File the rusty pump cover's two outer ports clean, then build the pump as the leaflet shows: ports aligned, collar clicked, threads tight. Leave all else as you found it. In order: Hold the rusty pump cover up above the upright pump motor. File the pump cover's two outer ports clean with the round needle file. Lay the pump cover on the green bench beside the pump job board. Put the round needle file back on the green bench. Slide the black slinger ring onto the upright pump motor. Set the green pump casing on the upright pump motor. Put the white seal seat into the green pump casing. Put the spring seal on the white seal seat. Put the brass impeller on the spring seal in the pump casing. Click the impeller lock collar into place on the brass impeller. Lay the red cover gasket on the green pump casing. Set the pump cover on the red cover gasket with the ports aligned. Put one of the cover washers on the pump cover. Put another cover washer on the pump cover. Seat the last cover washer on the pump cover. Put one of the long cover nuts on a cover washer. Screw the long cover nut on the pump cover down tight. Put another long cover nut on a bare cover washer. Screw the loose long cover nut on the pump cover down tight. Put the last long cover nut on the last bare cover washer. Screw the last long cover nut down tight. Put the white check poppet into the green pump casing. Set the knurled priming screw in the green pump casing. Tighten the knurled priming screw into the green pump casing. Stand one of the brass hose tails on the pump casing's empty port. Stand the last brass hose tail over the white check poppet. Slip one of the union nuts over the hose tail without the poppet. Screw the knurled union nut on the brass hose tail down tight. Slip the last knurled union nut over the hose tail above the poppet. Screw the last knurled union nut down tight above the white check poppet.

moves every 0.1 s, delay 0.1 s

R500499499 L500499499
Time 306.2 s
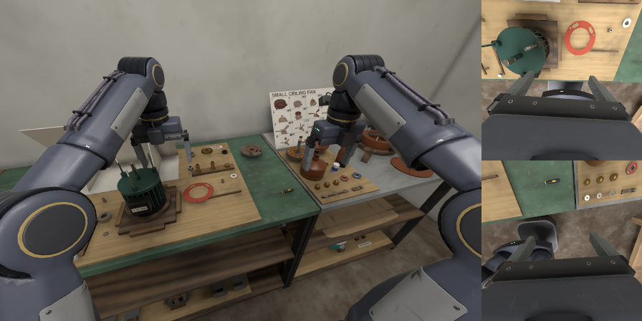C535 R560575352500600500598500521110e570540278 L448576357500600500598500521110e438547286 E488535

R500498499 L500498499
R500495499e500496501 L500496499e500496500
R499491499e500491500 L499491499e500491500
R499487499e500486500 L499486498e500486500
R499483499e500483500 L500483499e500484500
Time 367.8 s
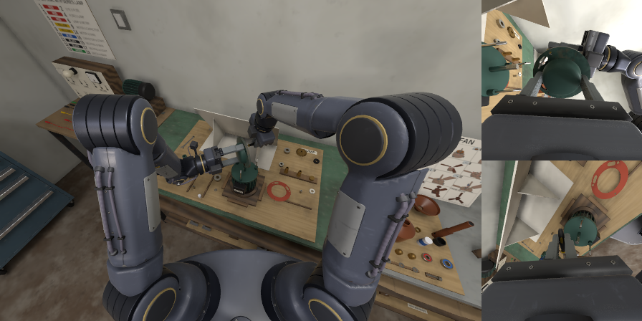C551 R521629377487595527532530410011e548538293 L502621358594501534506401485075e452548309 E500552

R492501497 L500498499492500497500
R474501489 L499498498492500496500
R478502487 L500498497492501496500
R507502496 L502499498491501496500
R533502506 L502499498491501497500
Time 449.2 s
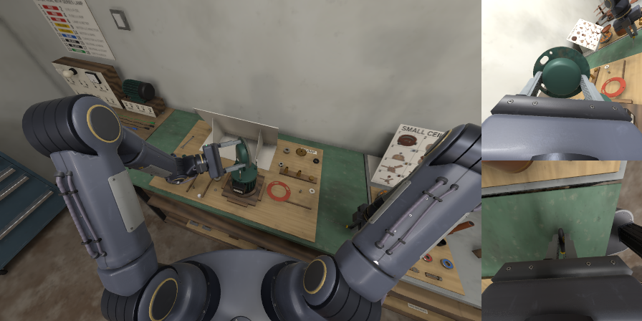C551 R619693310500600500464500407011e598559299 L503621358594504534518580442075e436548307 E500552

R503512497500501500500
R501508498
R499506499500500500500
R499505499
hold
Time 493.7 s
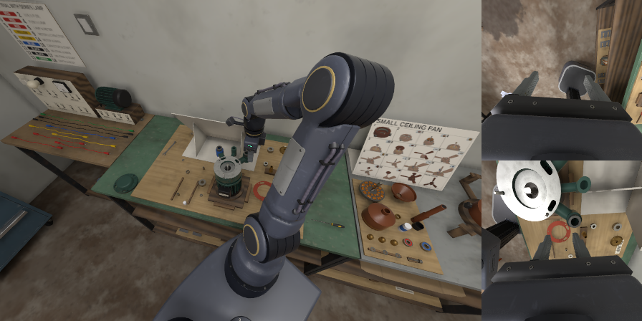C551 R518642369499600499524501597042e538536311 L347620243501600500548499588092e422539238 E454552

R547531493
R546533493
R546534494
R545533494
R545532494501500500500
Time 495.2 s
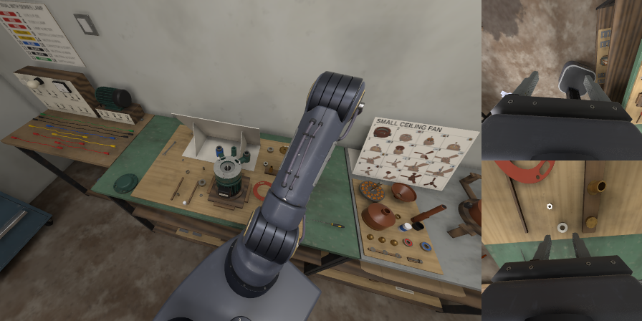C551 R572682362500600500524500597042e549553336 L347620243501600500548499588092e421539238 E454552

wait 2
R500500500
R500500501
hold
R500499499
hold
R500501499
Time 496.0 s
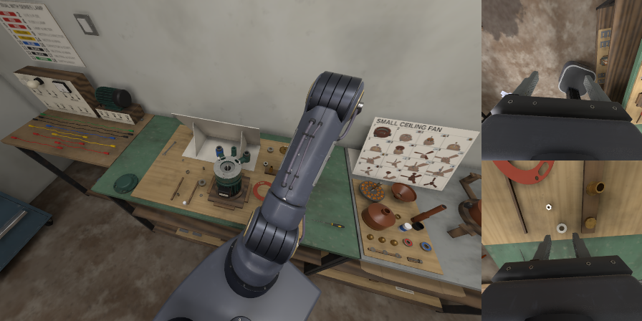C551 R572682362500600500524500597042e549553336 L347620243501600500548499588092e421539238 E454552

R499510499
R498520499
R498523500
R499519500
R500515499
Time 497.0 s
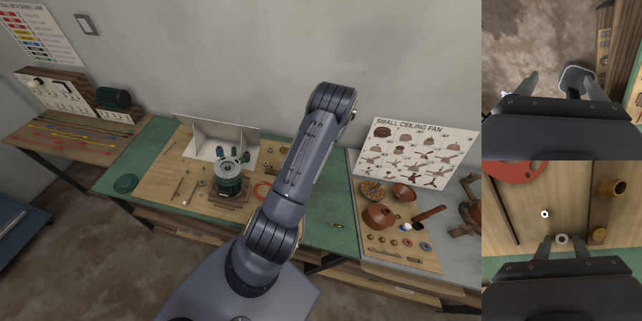C551 R571695362500600500524500597042e553562343 L347620243501600500548499588092e421539238 E454552

R500499499500501500460
R500499499500500500460
hold
hold
R500500499501500500467
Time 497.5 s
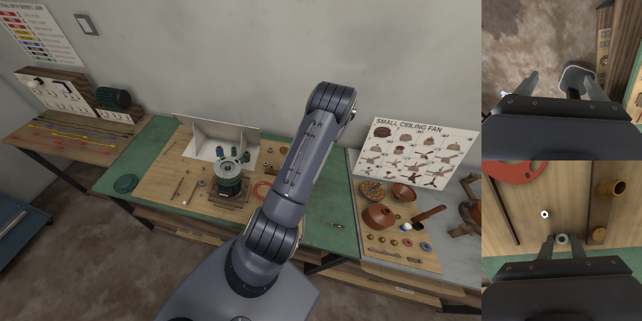C551 R571695362500600500525500597025e553562343 L347620243501600500548499588092e421539238 E454552

hold
R500499499500500500500
hold
hold
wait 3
R497487499
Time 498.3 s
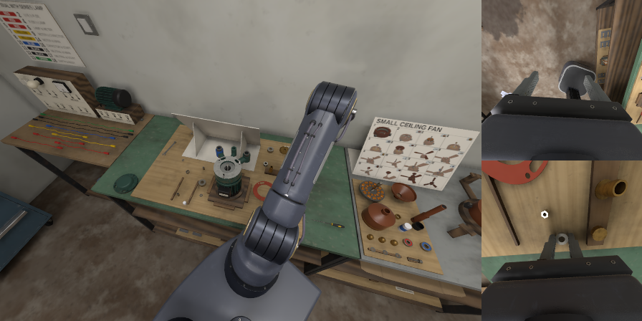C551 R571695362500600500525500597025e553562343 L347620243501600500548499588092e421539238 E454552

R492475499
R479468499
R465466498
R458464498
R457464499
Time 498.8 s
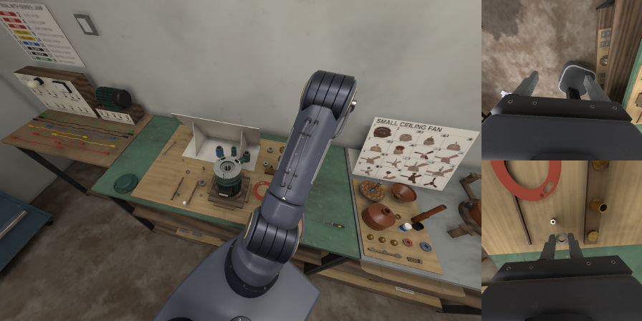C551 R560681362500600500525500597025e542549334 L347620243501600500548499588092e421539238 E454552

R456464499
R457465499
R456464499
R456464499
R456464499
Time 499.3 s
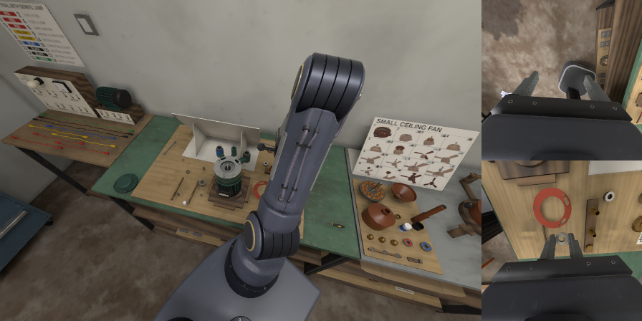C551 R536662363500600500525500597025e536537317 L347620243501600500548499588092e422539238 E454552

R456464499
R457464499
R455465499
R452470499
R450477499
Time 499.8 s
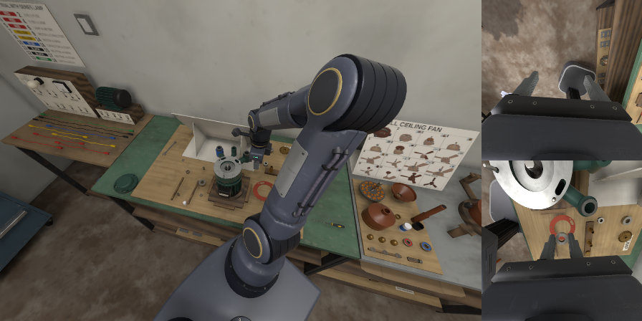C551 R512643363501600500525500597025e539535308 L347620243501600500548499588092e422539238 E454552

R450487499
R451494499
R459498499
R471499499
R485500499
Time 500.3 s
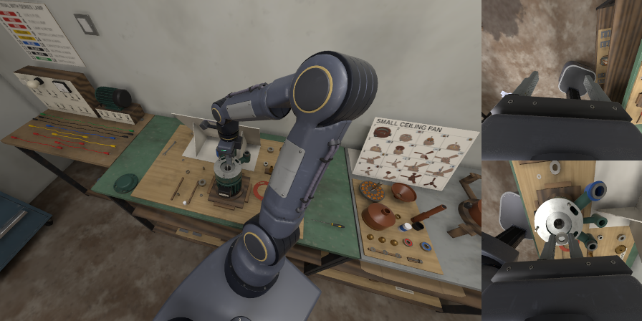C551 R488638362501600500525500597025e532536315 L347620243501600500548499588092e422538238 E454552

hold
hold
R501499499
R501500499
R504507499
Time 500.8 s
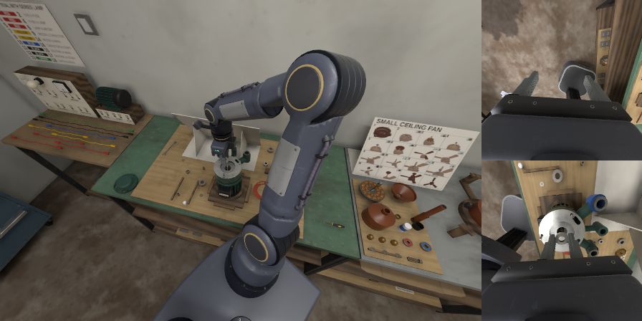C551 R485638362500600500525500597025e531536316 L347620243501600500548499588092e422539238 E454552

R507514498
R507514498
R505511498
R502508499
R501506499
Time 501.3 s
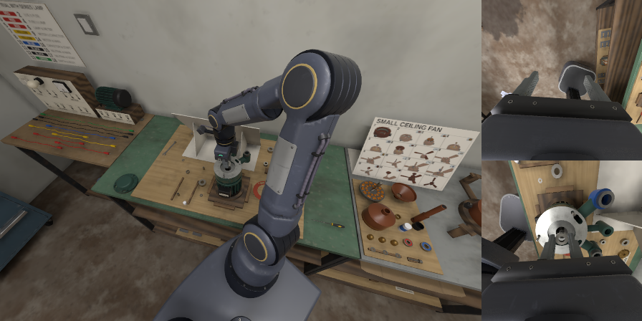C551 R488644362500600500525500597025e530537318 L347620243501600500548499588092e422539238 E454552

hold
hold
hold
R500506499
R500512499
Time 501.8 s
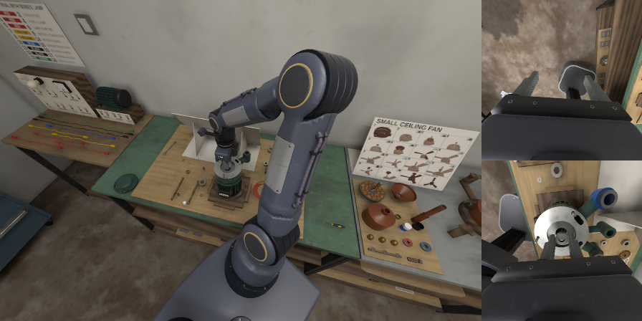C551 R488646362500600500525500597025e529537319 L347620243501600500548499588092e422539238 E454552

R501512499
R501508500
hold
hold
hold
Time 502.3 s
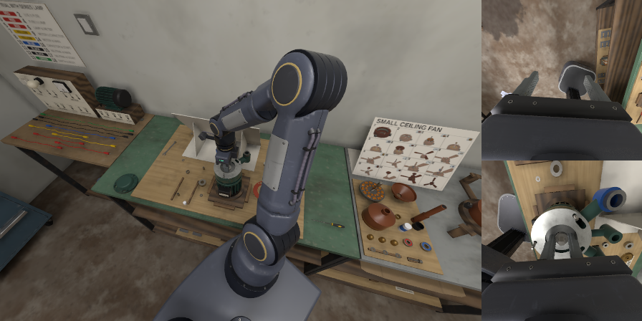C551 R488650362500600500525500597025e527538321 L347620243501600500548499588092e422539238 E454552

R500499499500500500510
R500499499500500500506
hold
hold
R501500499
hold
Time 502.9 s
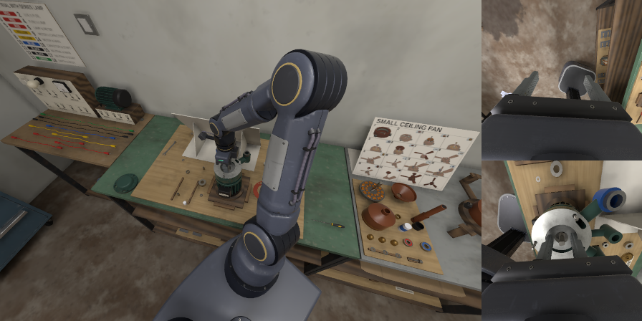C551 R488650362500600500525500597031e527538321 L347620243501600500548499588092e422539238 E454552

R501493499
R501481499
R505471503500502501509
R513466509501505501500
R523470517502509501500
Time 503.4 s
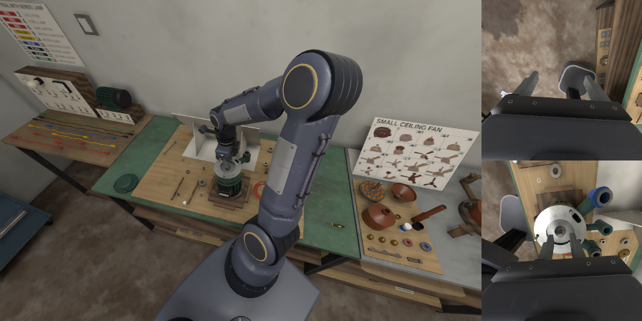C551 R490639364499600501528500596032e533536315 L348620243501600500548499588092e422539238 E454552

R532477525503514502500
R539482530503517503500
R541483531503517503500
R542484532503517503500
R541487531503517503500
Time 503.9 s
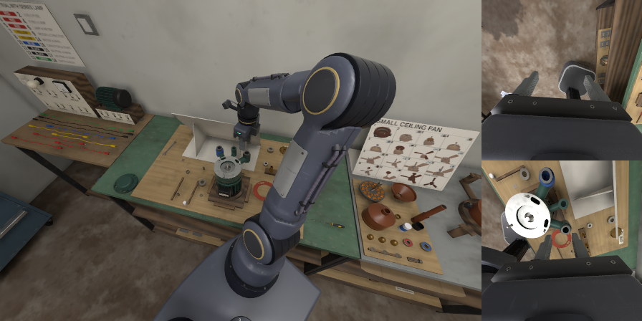C551 R509629379495600506554497584040e537535310 L347620243501600500548499588092e422539238 E454552

R541497531503517504500
R537514528502515504500
R533529525502513503500
R527540521502511502500
R522546516502509502500
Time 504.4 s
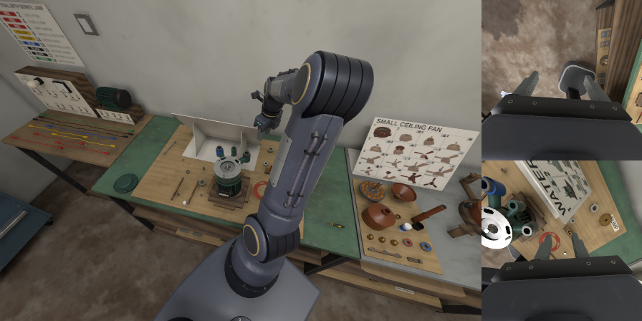C551 R529641395491599512576499566040e533539321 L347620243501600500548499588092e422539238 E454552

R517548512501507502500
R513549508501506501500
R508552505501504501500
R505552503
R504549502501501500500
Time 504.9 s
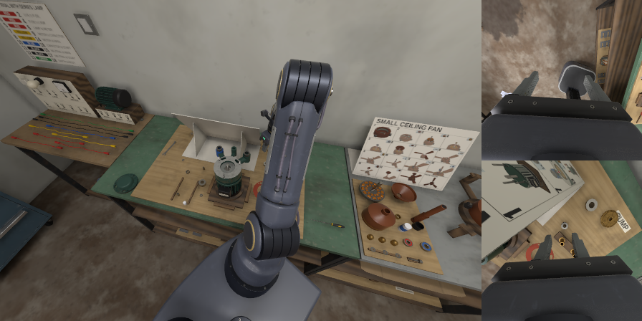C551 R534666399490599513580500560040e532550339 L347620243501600500548499588092e422538238 E454552

R503541501501501500500
R502531500
R502519500501501500500
R501508499
hold
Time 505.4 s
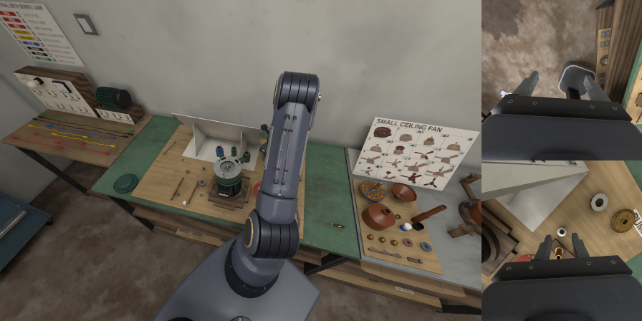C551 R535681399490599514581500558040e533558347 L347620243501600500548499588092e422538238 E454552

hold
hold
R499510500
R499521501
R500524501
R500519501
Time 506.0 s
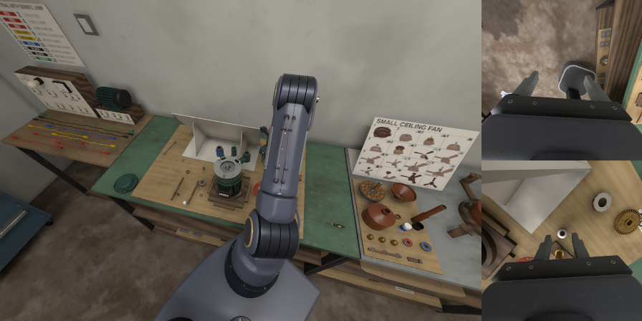C551 R535686400490599514581500558040e534563351 L347620243501600500548499588092e422539238 E454552

R500515500
R500512498
R500506498
hold
hold
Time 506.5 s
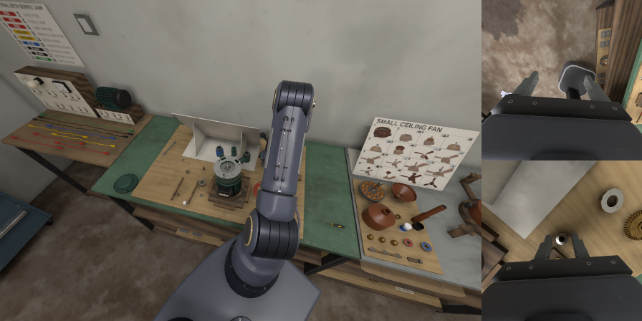C551 R535693400490599514581500558040e534567354 L347620243501600500548499588092e422538238 E454552

R501499499500500500460
hold
hold
R500499499
hold
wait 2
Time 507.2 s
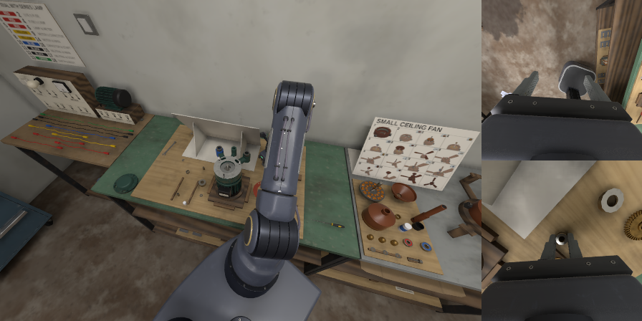C551 R535693400490599514581500558023e534567354 L347620243501600500548499588092e422538238 E454552

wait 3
R500487499
R500474499
R500461499
R500454499
R500449500
